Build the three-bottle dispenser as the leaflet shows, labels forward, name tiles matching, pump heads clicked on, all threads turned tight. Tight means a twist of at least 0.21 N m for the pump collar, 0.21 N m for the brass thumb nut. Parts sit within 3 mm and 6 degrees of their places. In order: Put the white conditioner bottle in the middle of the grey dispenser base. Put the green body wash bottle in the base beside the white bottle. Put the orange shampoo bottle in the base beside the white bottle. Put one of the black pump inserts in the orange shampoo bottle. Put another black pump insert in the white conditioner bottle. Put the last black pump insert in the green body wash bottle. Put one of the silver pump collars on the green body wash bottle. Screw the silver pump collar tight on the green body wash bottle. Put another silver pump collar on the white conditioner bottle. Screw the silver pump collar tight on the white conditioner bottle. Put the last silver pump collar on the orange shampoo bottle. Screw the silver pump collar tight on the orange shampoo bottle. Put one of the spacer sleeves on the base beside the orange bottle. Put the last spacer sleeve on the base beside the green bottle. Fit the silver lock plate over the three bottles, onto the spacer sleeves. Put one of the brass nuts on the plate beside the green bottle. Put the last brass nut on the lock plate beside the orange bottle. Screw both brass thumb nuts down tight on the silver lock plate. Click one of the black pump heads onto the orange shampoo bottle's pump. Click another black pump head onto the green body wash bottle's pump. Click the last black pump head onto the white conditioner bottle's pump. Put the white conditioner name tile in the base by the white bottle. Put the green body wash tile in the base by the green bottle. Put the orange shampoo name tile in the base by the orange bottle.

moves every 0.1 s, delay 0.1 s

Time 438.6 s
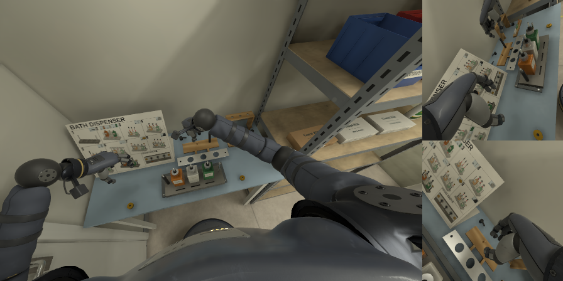C554 R480632351500600500443500582016t515525624i515569626m506543574r490540566l479539560e567608307 L414630304500600500448500415062t515492625i524415625m506415625r490460566l479461560e390609211

R533504542500504500500
R530514538500504500500
R526526533501504500500
R517535521501503500500
R509537511500503500500
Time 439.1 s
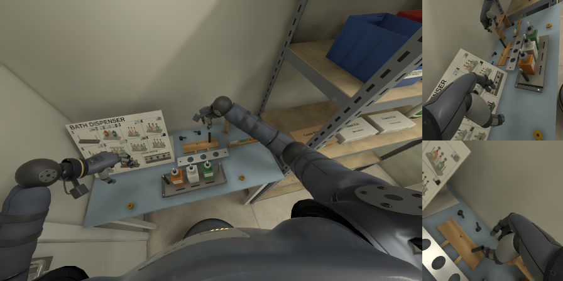C554 R496638373500600500449500586016t515525624i515569626m506543574r490540566l479539560e575605308 L414630304500600500448500415062t515492625i524415625m506415625r490460566l479461560e390609211

R503534504
R500527500501501500500
R499515499
R500505499
hold
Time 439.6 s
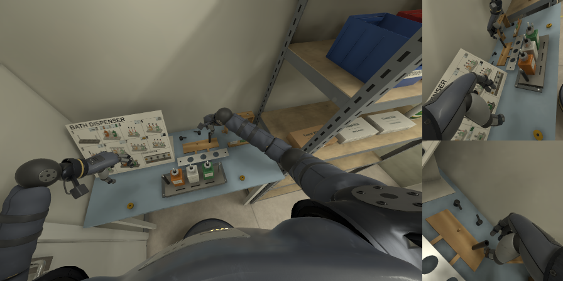C554 R499654376500600500452500588016t515525624i515569626m506543574r490540566l479539560e574609304 L414630304500600500448500415062t515492625i524415625m506415625r490460566l479461560e390609211

hold
R500508500
R500516500
R501517500
R501514500500501500500
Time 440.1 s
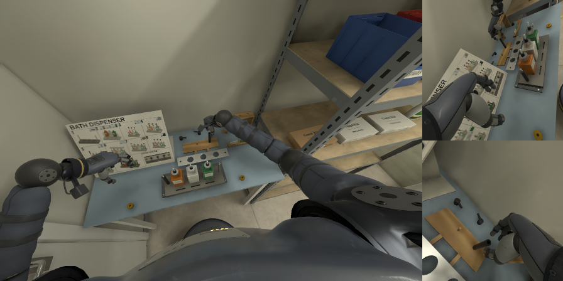C554 R499658376500600500452500588016t515525624i515569626m506543574r490540566l479539560e573610304 L414630304500600500448500415062t515492625i524415625m506415625r490460566l479461560e390609211

R500508499
R499502499500500500500
hold
Rt500504500i500495500
Ri500494500
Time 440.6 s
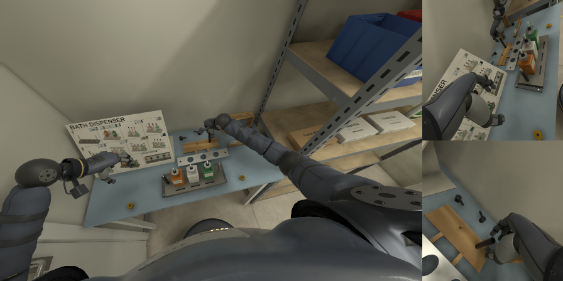C554 R499661376500600500452500588016t515525624i515569626m506543574r490540566l479539560e573611303 L414630304500600500448500415062t515492625i524415625m506415625r490460566l479461560e390609211

Rt500504500i500494499
Rt500504500i500493499
Rt500504500i500494500
Ri500496500
Rt500504500i501496500
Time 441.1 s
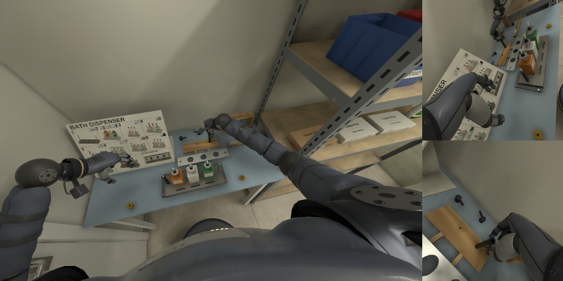C554 R499661376500600500452500588005t515531624i516560626m506543574r490540566l479539560e573611303 L414630304500600500448500415062t515492625i524415625m506415625r490460566l479461560e390609211

Rt500501499i500498499
Rt500506498i501493498m500500499r500500499l500500499
Rt501510497i502489496m500500497r500500497l500500497
Rt501512497i502488496
Rt501512497m500500497r500500497
Rm500500497r500500497l501501498
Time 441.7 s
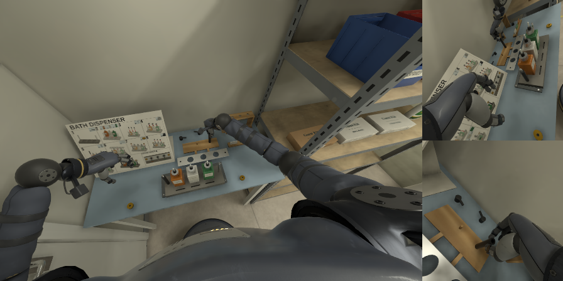C554 R499661376500600500452500588003t515532624i516557625m506543572r490540564l479539558e573611303 L414630304500600500448500415062t515492625i524415625m506415625r490460566l479461560e390609211

Rm500500497l501501498
Rm500500497r500500497l501501498
R500498500m500500497r500500497l500500498
R500486500e504495505
R501472499m500500497r500501497l500500498e507492508
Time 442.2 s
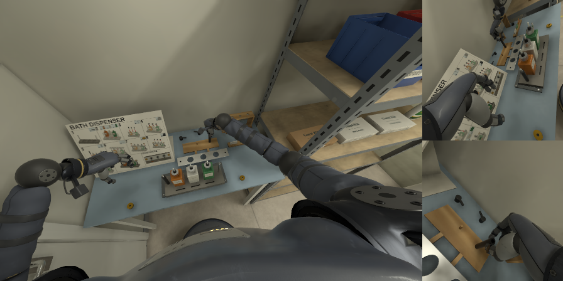C554 R499661376500600500452500588003t515532624i516557625m506544567r490540559l479540554e573611303 L414630304500600500448500415062t515492625i524415625m506415625r490460566l479461560e390609211

R502464493e510492505
R504463484m500500497l500501498e513494502
R507467472
R509472462m500501498r499501499
R510476457
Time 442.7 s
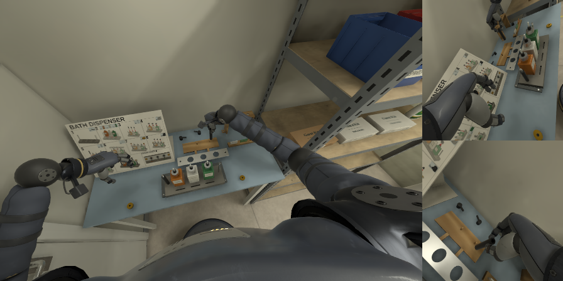C554 R501642366500600501453499588003t515533624i516557625m507544564r490541557l478541552e580607304 L414630304500600500448500415062t515492625i524415625m506415625r490460566l479461560e390609211

R510479456
R510481455r500502499l500501499
R510481455
R510481456
R510482457
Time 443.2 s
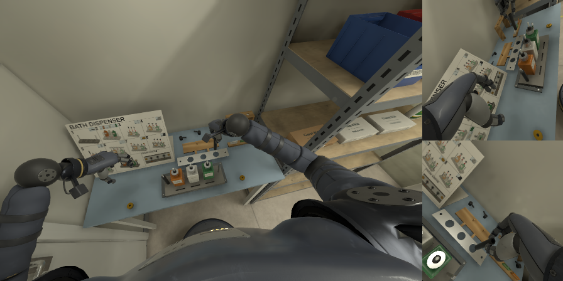C554 R507630342500600501453499588003t515533624i516557625m507545563r490543556l478542551e591608297 L414630304500600500448500415062t515492625i524415625m506415625r490460566l479461560e390609211

R509486461e511498492
R508493466e510498492
R506504476
R503512486
R501510494
